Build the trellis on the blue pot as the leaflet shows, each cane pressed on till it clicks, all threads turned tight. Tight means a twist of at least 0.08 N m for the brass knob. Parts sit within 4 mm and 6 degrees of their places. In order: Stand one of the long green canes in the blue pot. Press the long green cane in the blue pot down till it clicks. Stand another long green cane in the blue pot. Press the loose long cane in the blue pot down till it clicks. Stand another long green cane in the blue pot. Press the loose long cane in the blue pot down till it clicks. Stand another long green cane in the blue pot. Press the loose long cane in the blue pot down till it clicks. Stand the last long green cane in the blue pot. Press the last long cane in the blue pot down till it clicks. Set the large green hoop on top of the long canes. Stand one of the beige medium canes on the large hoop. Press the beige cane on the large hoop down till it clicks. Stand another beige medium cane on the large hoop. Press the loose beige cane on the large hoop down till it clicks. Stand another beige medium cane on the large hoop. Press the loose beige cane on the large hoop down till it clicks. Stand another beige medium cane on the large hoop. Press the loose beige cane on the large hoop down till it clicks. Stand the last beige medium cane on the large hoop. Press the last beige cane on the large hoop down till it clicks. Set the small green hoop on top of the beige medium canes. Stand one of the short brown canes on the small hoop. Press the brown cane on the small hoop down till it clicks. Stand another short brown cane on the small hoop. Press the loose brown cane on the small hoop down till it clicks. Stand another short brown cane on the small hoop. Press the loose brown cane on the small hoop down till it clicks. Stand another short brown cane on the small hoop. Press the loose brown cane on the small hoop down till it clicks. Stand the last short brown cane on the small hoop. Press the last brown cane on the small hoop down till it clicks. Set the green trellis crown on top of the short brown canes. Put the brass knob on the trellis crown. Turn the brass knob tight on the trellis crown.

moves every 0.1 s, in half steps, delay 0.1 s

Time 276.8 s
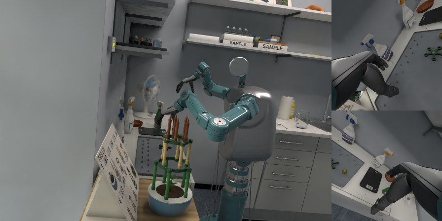C512 R543569749500600500400500508096t515488623i521606624m504606625e597563799 L512607626499600500593501464069t515495624i521411625m504411625e569581555

L502544600502516499500
L502544600500514500500
L500546602500512500500
L501546603500512500500
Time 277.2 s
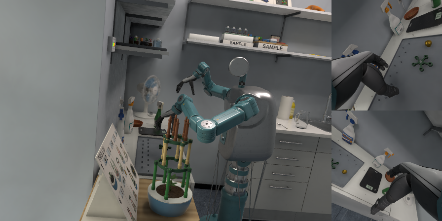C512 R543569749500600500400500508096t515488623i521606624m504606625e597562799 L512617651500600500589500454069t515495624i521411625m504411625e557591574

L501546603500512500500
L502546600500512500500e478520575
L500550592502510499500
L501554579501508502500
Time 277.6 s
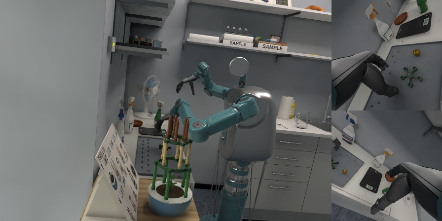C512 R543569749500600500400500508096t515488623i521606624m504606625e597562799 L512627672501600499584499446069t515495624i521411625m504411625e552596590

L501556552501506502500
L501548524
L500530507
hold
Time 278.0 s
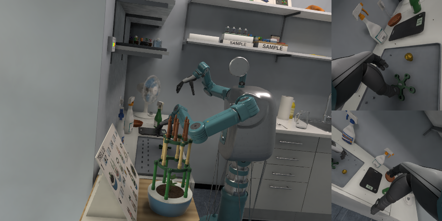C512 R543569749500600500400500508096t515488623i521606624m504606625e597563799 L512637679500600500583499444069t515495624i521411625m504411625e553600596

hold
hold
hold
L499526498
L499550498
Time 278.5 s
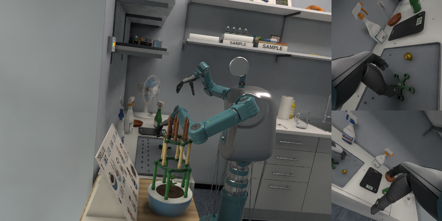C512 R543569749500600500400500508096t515488623i521606624m504606625e597562799 L512637679500600500583500444069t515495624i521411625m504411625e554601596

L500558497
L500550500
L500538500
L501524502
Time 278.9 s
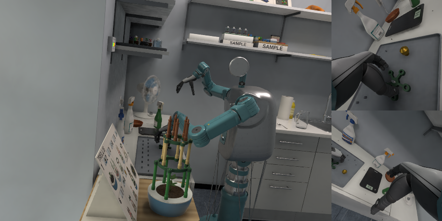C512 R543569749500600500400500508096t515488623i521606624m504606625e597563799 L512649679500600500583500444069t515495624i521411625m504411625e557606596

L500512500
hold
hold
hold
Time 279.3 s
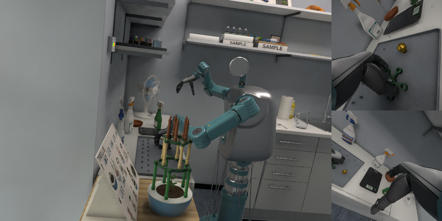C512 R543569749500600500400500508096t515488623i521606624m504606625e597563799 L512651679500600500583500444069t515495624i521411625m504411625e558606596

Lt502483500i501511500m500508500
Li501510500m500507501
Lt502486500i501509500m500507501
Lt502489500i500508500m500507501
Lt502484499
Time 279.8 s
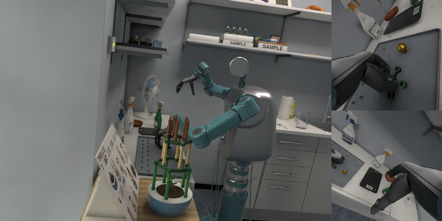C512 R543569749500600500400500508096t515488623i521606624m504606625e597563799 L512651679500600500583500444051t517483625i522419626m503417626e558606596

Li500507500m501508500
hold
Lt500486498i499507500
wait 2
L500472500
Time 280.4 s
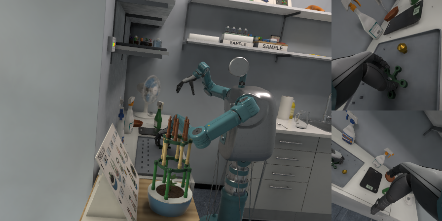C512 R543569749500600500400500508096t515488623i521606624m504606625e597563799 L512651679500600500583500444049t518482626i523419626m503418627e558606596

L502440499e481472494
L499410496
L500396493
L499388488
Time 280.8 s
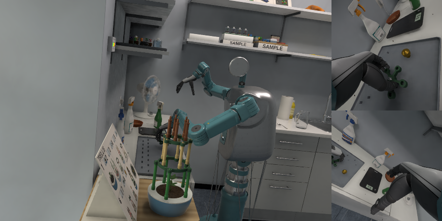C512 R543569749500600500400500508096t515488623i521606624m504606625e597563799 L512640678500600500583500444049t518482626i522419626m503418627e554602595

L500386483
L501388474500498500500
L501390467500496500500e478442484
L501394457499494498500
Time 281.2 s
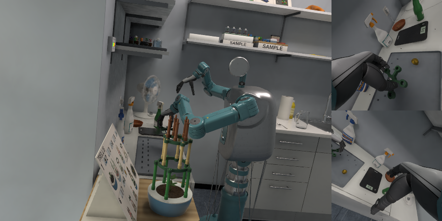C512 R543569749500600500400500508096t515488623i521606624m504606625e597563799 L512616675500600500583500445049t518482626i522419626m503418627e549592594

L501396450499492498500
L502402442500492500500
L502408434500492500500
L502416424500490500500
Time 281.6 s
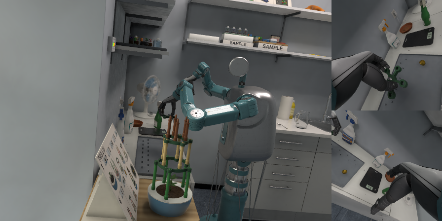C512 R543569749500600500400500508096t515488623i521606624m504606625e597563799 L513592663500600500586500450049t518482626i522419626m503418627e547578586

L501422417500488500500e509452449
L501430410499488498500e519442434
L500436406499488498500e528444427
L501444400500488500500e539448424
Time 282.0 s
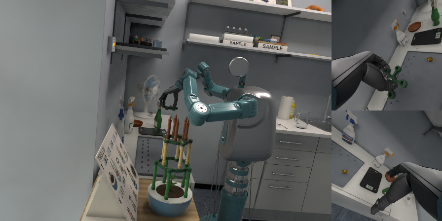C512 R543569749500600500400500508096t515488623i521606624m504606625e597562799 L513576645500600500590500457049t518482626i522419626m503418627e551567573

L503452396500488500500e544462428
L502458394500486500500e548474433
L502464392500486500500
L503472389499486498500
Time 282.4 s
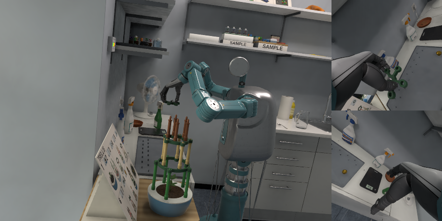C512 R543569749500600500400500508096t515488623i521606624m504606625e597563799 L513567625500600501594501465049t518482626i522419626m503418627e558562562

L502476387499486498500
L502480387500486500500
L502484387500486500500
L503488386500486500500
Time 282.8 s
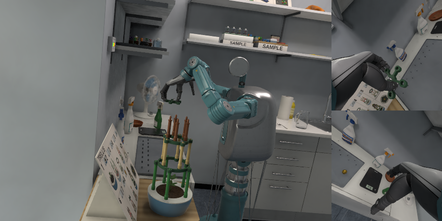C512 R543569749500600500400500508096t515488623i521606624m504606625e597563799 L514561598500600501597501476049t518482626i522419626m503418627e573560548

L503488386498486501500
L502486387497486500500
L502486387499486498500
L502488387500486500500
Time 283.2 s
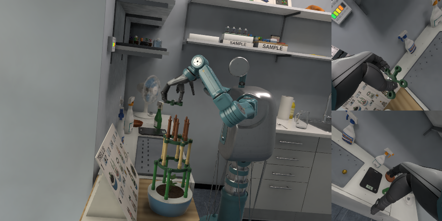C512 R543569749500600500400500508096t515488623i521606624m504606625e597563799 L515558577500600501599500484049t518482626i522419626m503418627e581560542

L502488384500488500500
L502486384498488501500
L503486386498488501500
L502488387498488501500
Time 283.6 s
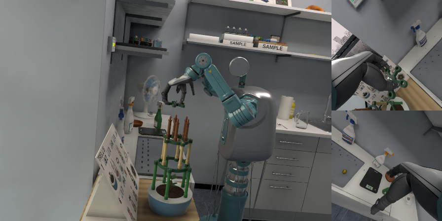C512 R543569749500600500400500508096t515488623i521606624m504606625e597563799 L515556553500600501600500493049t518482626i522419626m503418627e588558539

L503488386500488500500e500486500
L503486386497490500500e486478505
L502486387497490500500e475476511
L500488391498492501500e465464520
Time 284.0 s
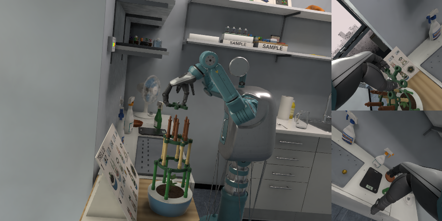C512 R543569749500600500400500508096t515488623i521606624m504606625e597563799 L516553525500600501600500502049t518482626i522419626m503418627e586554540

L500492398498494501500e465452523
L500506423497494500500e477460517
L501518450
L499514476
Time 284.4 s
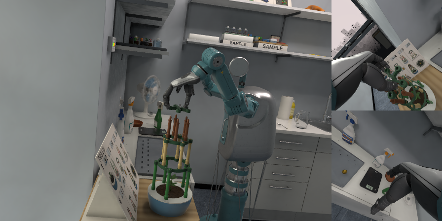C512 R543569749500600500400500508096t515488623i521606624m504606625e597562799 L517553506500600502600500507049t518482626i522419626m503418627e582547544

L498506491
hold
hold
hold
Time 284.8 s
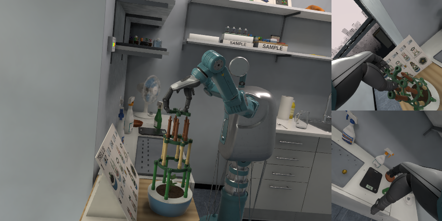C512 R543569749500600500400500508096t515488623i521606624m504606625e597562799 L517554504499600501600501507049t518482626i522419626m503418627e582547544

L503500498497510500500
L506502498494518499500
L504506499494514499500
L503510500
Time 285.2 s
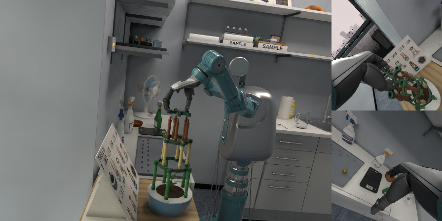C512 R543569749500600500400500508096t515488623i521606624m504606625e597562799 L517555504500600498600500499049t518482626i522419626m503418627e581546544

L500512500
L500512500
L498510501
L498510501
